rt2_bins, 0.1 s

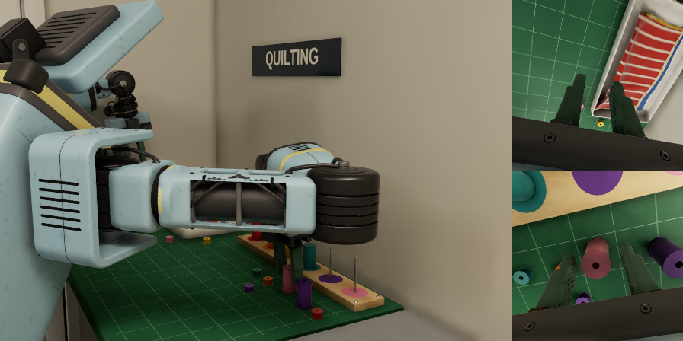R 423 -403 40, 11 -8 -99, -60 -80 0, 48. L 672 149 196, 15 -9 -98, 83 -53 17, 28. Base. Camera -528 -767 418, 90 41 -17, 42 -91 0

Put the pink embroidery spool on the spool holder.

0 128 128 128 128 128 128 143 128 128 128 128 128 128 191 128 128 128
